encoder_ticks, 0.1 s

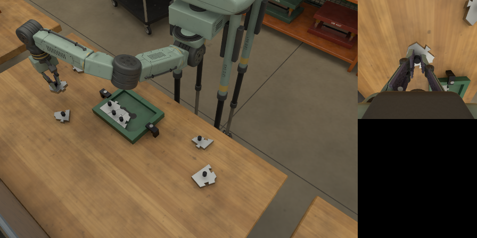R joints 0 110 84 79 -108 -99 21, 651 -384 103, 1 -1 -100, -98 22 -1, 14. Torso joints 618. Base. Camera 1048 508 963, -49 -34 -80, -56 83 0
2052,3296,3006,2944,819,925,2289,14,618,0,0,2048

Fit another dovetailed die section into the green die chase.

1929,3311,2979,3069,784,937,2147,0,617,0,0,2048
